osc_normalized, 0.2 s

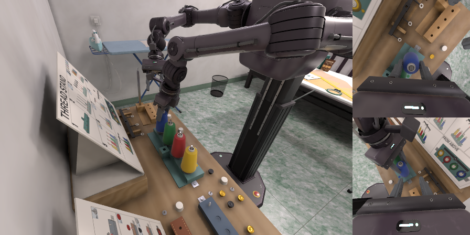R 513 -190 196, 31 59 -74, 89 -46 0, 43. L 519 -90 121, 11 -18 -98, -86 -51 0, 43. Base. Camera 766 429 539, -42 -69 -60, -88 48 7

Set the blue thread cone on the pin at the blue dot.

[0.000, 0.000, 0.000, 0.000, 0.000, 0.000, 0.21, -0.004, 0.000, -0.041, 0.000, 0.000, 0.000, 0.31, 0.000, 0.000, 0.000]
